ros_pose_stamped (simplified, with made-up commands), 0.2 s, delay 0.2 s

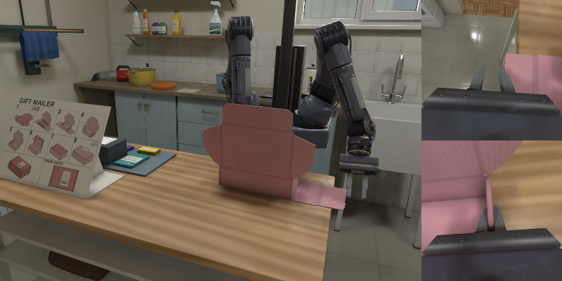R 519 -78 37, 64 -2 -77, -4 -100 0, 9. L 520 345 32, 64 5 -77, 2 -100 -5, 30. Base. Camera 1515 272 498, -88 -36 -32, -39 92 1
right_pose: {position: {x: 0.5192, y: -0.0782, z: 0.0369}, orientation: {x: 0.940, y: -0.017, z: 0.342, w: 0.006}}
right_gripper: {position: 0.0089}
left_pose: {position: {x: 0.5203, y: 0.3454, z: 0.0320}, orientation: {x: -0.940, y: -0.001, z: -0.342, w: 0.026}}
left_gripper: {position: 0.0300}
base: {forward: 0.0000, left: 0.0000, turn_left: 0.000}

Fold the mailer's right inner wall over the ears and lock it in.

right_pose: {position: {x: 0.5191, y: -0.0786, z: 0.0200}, orientation: {x: 0.930, y: -0.018, z: 0.366, w: 0.005}}
right_gripper: {position: 0.0041}
left_pose: {position: {x: 0.5203, y: 0.3454, z: 0.0317}, orientation: {x: -0.939, y: -0.001, z: -0.342, w: 0.026}}
